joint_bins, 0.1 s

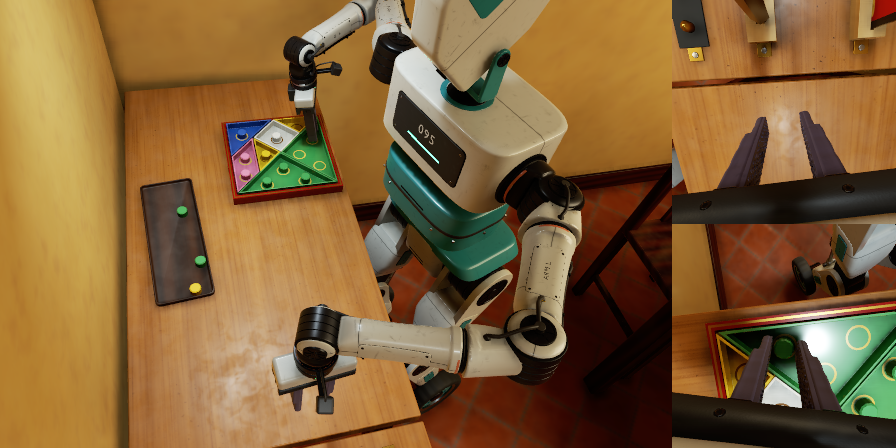R joints 99 128 -114 140 -99 91 48, 135 -415 45, -14 10 -98, 56 83 0, 30. L joints 97 40 -100 81 -84 86 -64, 540 250 118, 0 0 -100, 97 -24 0, 40. Torso joints 367. Base. Camera 763 540 1096, -38 -49 -79, -84 53 8

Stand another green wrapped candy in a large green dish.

131 117 132 125 135 130 139 71 128 128 128 127 128 128 128 79 128 128 128 128
